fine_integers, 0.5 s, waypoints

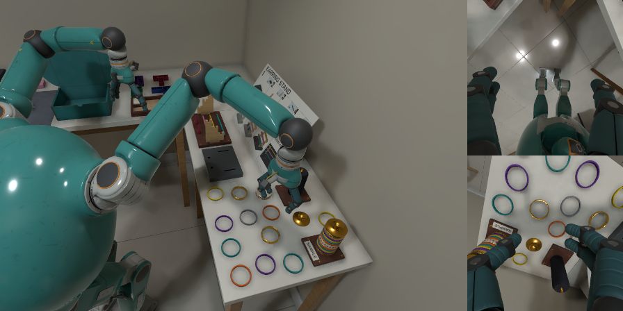R 294 -576 170, 1 1 -100, 33 94 1, 61, tips 0 -43 146, 12 36 146, -12 36 146. L 439 80 190, 0 0 -100, 0 -100 0, 126, tips 0 75 145, 12 -74 147, -12 -74 147. Base. Camera -178 -639 758, 67 29 -69, 45 -89 6
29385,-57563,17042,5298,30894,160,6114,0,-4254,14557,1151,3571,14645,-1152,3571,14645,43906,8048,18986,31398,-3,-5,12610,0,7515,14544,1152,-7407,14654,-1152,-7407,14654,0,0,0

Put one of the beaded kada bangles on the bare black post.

28031,-58778,6678,7967,30270,87,6179,0,-3996,14547,1152,3898,14640,-1152,3898,14640,43920,8006,18996,31409,5,-6,12610,0,7515,14544,1152,-7407,14654,-1151,-7407,14654,-4,-5,0
